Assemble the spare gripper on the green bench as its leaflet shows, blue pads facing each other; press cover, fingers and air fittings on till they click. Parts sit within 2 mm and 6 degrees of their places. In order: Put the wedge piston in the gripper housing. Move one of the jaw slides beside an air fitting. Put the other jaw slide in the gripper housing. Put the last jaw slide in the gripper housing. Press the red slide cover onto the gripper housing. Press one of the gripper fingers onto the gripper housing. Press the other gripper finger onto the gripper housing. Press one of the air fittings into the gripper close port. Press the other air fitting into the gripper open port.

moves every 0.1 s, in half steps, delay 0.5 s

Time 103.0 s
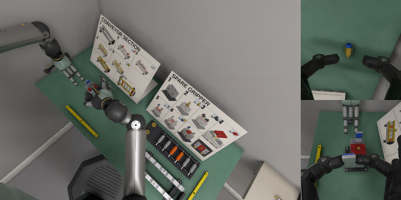C568 R448679334441559556567497574014t500481628i523582644m500513630r477582644e500661221 L400715378501600500424501565036t500528629i523398629m500474631r477398630e368606321

R500500497
hold
R501500499
R504502501501502501500
R509504506501506501500
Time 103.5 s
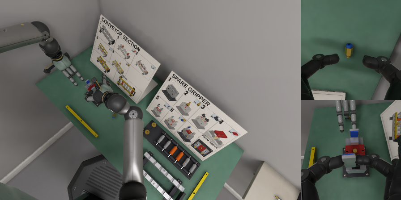C568 R447687338441560554567500574014t500481628i523582644m500513630r477582644e500659225 L400715378501600500424500565036t500528629i523398629m500474631r477398630e368606321

R510506507501506501500
R509506506503504500500
R504504501503502500500
R501504499
R500508497
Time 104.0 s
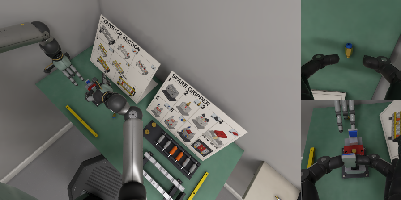C568 R447688339441560555568500573014t500481628i523582644m500513630r477582644e500659224 L400715378501600500424500565036t500528629i523398629m500474631r477398630e368606321

R500512497
R501514496
R503512497
R501510499
R500506497
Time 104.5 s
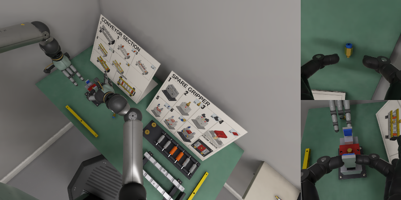C568 R449690341443559557570499571014t500481628i523582644m500513630r477582644e500660223 L400715378501600500424500565036t500528629i523398629m500474631r477398630e368606321

R500502497
hold
hold
R503498497
hold
